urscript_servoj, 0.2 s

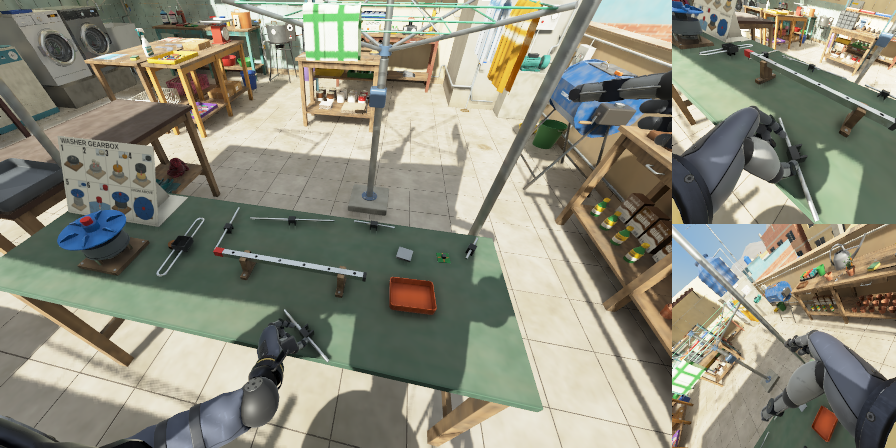R joints 127 63 -79 140 -116 97 -19, 459 -210 634, 81 49 -33, 48 -87 -11, 96, tips 15 -12 123, 21 106 124, 4 106 125, -13 107 122, -28 104 102. L joints -11 37 -45 118 -39 -64 139, 406 174 49, 57 -41 -71, -58 -82 0, 25, tips 15 -19 125, 15 -75 125, 6 -44 74, -10 -40 66, -21 -39 59. Torso joints 824. Base. Camera 131 17 721, 71 14 -69, 20 -98 0
servoj([2.2104, 1.0960, -1.3709, 2.4351, -2.0331, 1.6879, -0.3256]) # right
rq_move(0) # right
set_thumb([0.015, -0.012, 0.123]) # right
set_index([0.021, 0.106, 0.124]) # right
set_middle([0.004, 0.106, 0.125]) # right
set_ring([-0.013, 0.107, 0.122]) # right
set_little([-0.028, 0.104, 0.102]) # right
servoj([-0.1931, 0.6375, -0.7826, 2.0531, -0.6725, -1.1181, 2.4233]) # left
rq_move(188) # left
set_thumb([0.015, -0.019, 0.125]) # left
set_index([0.015, -0.075, 0.125]) # left
set_middle([0.006, -0.044, 0.074]) # left
set_ring([-0.010, -0.040, 0.066]) # left
set_little([-0.021, -0.039, 0.059]) # left
set_torso([0.824])
set_base([0.000, 0.000, 0.0000])

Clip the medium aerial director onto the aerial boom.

servoj([-0.1971, 0.6327, -0.7829, 2.0364, -0.6848, -1.1058, 2.4354]) # left
set_index([0.015, -0.075, 0.126]) # left
set_little([-0.021, -0.039, 0.060]) # left
